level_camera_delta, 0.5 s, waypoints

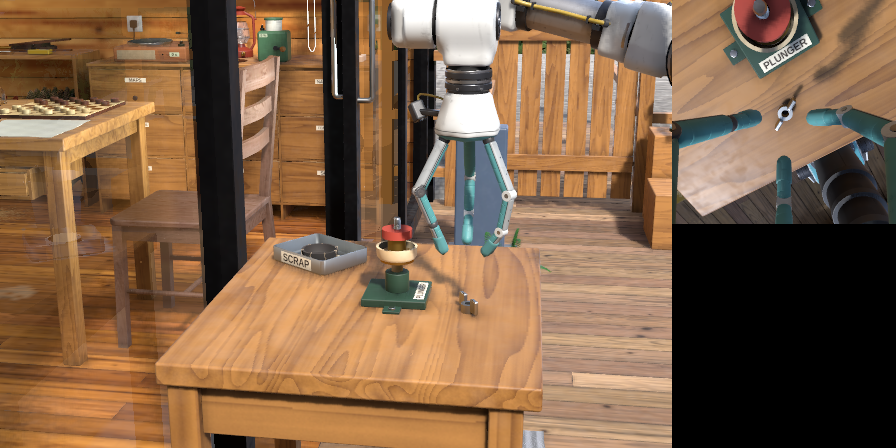R 166 379 1241, 0 100 0, 95 0 31, 50, tips 0 -31 200, 27 16 199, -27 16 200. Camera 1296, 0 27 96, 100 2 0

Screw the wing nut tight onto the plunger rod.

R506553497500501500499t500500500i500500500m500500500
